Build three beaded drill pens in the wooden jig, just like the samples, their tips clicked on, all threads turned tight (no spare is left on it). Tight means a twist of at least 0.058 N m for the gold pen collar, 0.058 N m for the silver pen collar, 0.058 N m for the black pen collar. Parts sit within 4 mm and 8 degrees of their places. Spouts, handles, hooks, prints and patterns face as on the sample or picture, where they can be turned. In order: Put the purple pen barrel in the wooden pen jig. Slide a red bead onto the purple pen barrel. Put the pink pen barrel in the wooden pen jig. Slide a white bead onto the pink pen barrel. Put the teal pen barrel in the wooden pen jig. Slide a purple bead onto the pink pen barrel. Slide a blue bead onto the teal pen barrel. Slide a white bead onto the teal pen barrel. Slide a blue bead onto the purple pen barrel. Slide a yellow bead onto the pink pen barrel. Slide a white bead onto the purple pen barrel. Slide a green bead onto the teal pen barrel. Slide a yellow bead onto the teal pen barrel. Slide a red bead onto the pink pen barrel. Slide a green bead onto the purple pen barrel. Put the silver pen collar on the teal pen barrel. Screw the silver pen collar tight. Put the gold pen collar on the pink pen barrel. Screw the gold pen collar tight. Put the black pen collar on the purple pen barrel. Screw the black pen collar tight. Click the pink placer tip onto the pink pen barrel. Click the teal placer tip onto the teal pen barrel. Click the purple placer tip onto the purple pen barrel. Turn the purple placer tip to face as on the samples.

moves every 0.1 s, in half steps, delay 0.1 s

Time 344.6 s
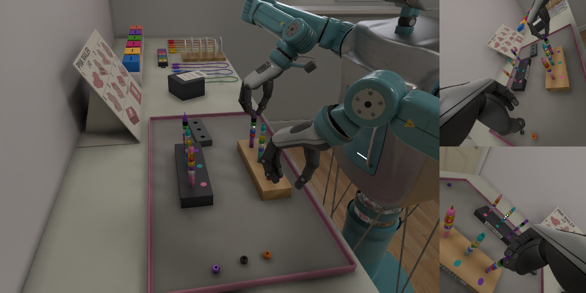C533 R530598448500600500403500478004t515538625i524556625m506557626e536545525 L537592366500600500583500444027t515474624i523432625m506432625e612559310

hold
hold
R500500500500484500500
R500500500500472500500
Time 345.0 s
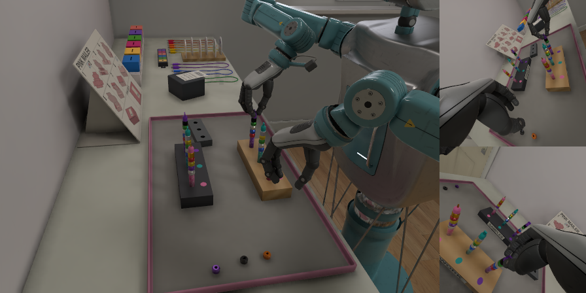C533 R530598448500600500403500475004t515538625i524556625m506557626e536545526 L537592366500600500583500444027t515474624i523432625m506432625e612559310

R498500502500478500500e508502526
hold
R500500500500498500500
hold
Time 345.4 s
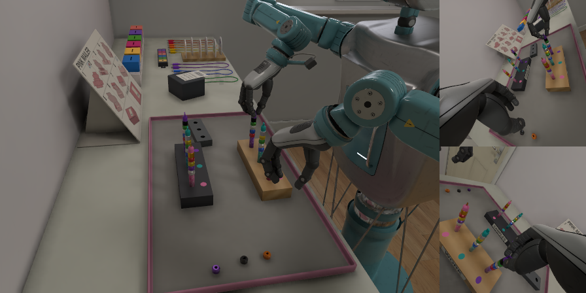C533 R530598448500600500408500462004t515538625i524556625m506557626e537545530 L537592366500600500583500444027t515474624i523432625m506432625e612559310

hold
hold
R500502500500506500500
R500502500500512500500
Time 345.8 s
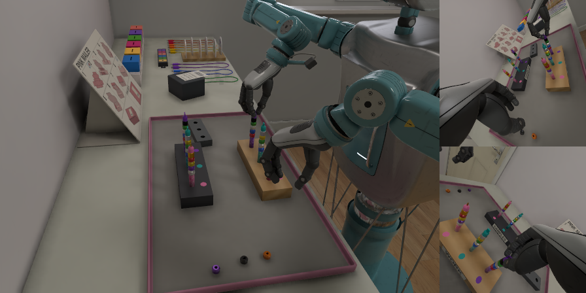C533 R530598448500600500407500462004t515538625i524556625m506557626e537545530 L537592366500600500583500444027t515474624i523432625m506432625e612559310

R500502498500510500500
Rt500505499i499497499m500497499
Rt500502500i500499500m500499500
Rt500499500i500501500m500501500
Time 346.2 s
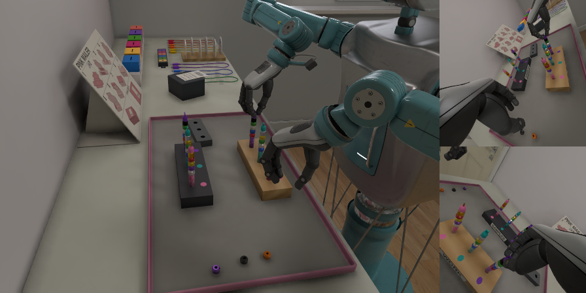C533 R530598448500600500405500467005t515537625i524556626m506557626e537545528 L537592366500600500583500444027t515474624i523432625m506432625e612559310

Ri500502500m500501500
Rt500499500m500501500
R500502500
Rt500498500i500502500m500502500
R500504500t500492499i500508500m500508499
Rt500489499i500511500m500512499
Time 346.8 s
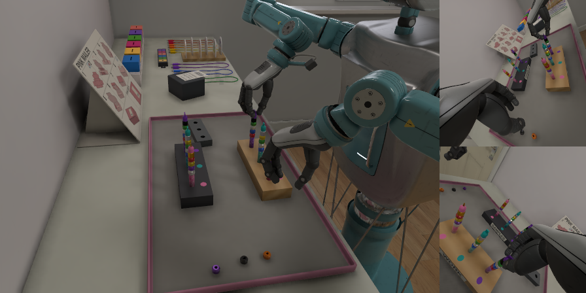C533 R530598448500600500406500467010t515535625i524559625m506560626e537545528 L537592366500600500583500444027t515474624i523432625m506432625e612559310

Rt500492500i500507500m500508500
R500498500t500497500m500502500
R500494500
R500488500
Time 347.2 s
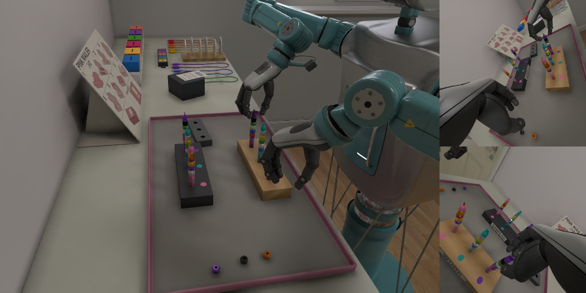C533 R530598448500600500406500467027t515526625i524568625m506569625e537545528 L537592366500600500583500444027t515474624i523432625m506432625e612559310

R500478500
R500468500
R498462500
R500462500
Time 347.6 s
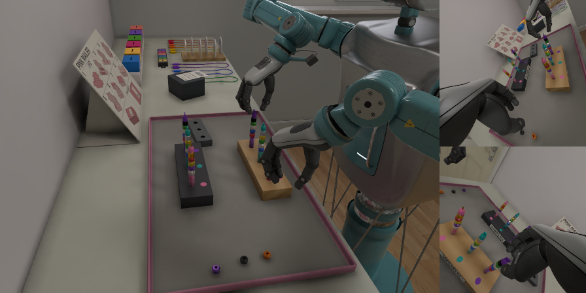C533 R531593448500600500406500467026t515526624i524568625m506568625e538542529 L537592366500600500583500444027t515474624i523432625m506432625e612559310

R500476500
hold
hold
hold
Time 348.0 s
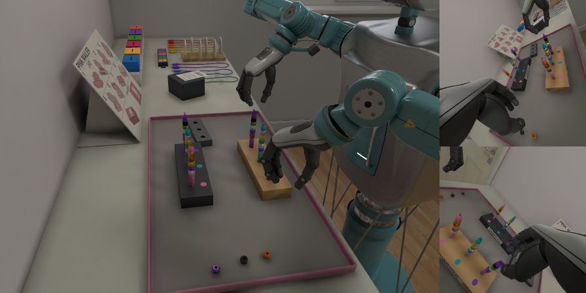C533 R530589448500600500406500467026t515526624i524568625m506568625e538541529 L536592366500600500583500444027t515474624i523432625m506432625e612559310

R497496508
R493492517500498500500
R484492536500488500500e521504552
R475496552500476500500
R468502567500468500500
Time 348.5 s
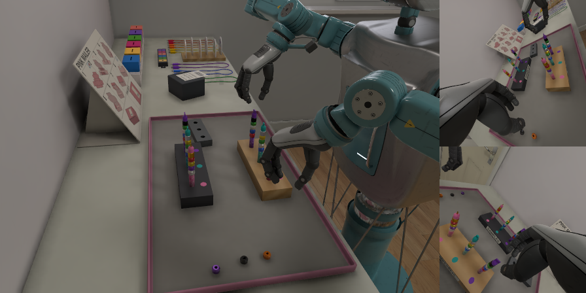C533 R529588452500600500407500464026t515526624i524568625m506568625e540541534 L537592366500600500583500444027t515474624i523432625m506432625e612559310

R467508573500464500500
R465510575500462500500
R465512575500462500500
R464512577500462500500
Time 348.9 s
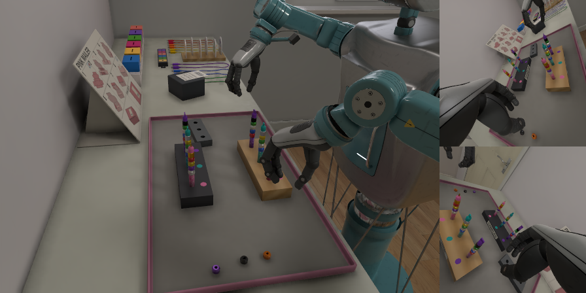C533 R521589468500600500421500439026t515526624i524568625m506568625e554551557 L537592366500600500583500444027t515474624i523432625m506432625e612560310

R467512575500462500500
R468512569500464500500
R471512562500468500500
R478508545502478500500e522502516
